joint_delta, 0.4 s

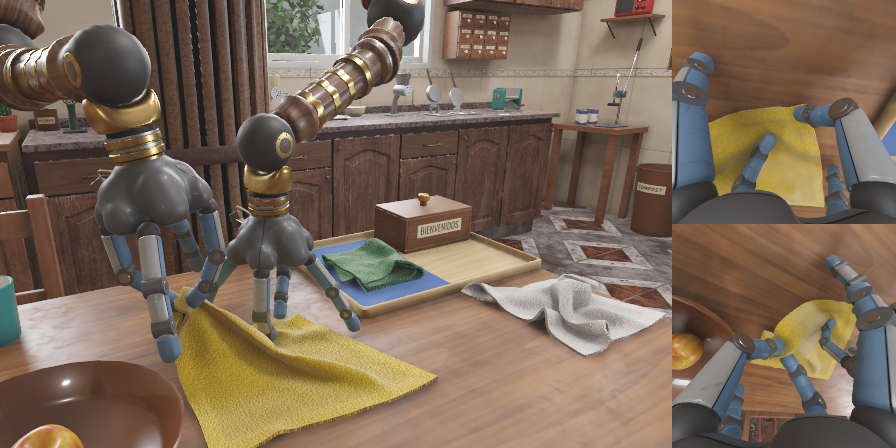R joints 65 23 -84 91 31 -86 -50, 611 -213 122, 6 17 -98, 34 92 18, 2, tips 0 -13 176, 116 0 177, -4 9 175, -115 0 177. L joints 11 43 -101 67 47 -66 34, 545 -70 17, 0 0 -100, -81 59 0, 43, tips 0 32 176, 124 0 173, 0 -30 176, -125 0 173. Torso joints 609. Base. Camera 1167 -307 389, -83 47 -30, 49 87 0

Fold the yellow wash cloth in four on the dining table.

R499501501500501500500498t500506496i500500500m504491495r500500500 L499499500497500502499501t500500501i508500495m500500501r494500496 B500500500
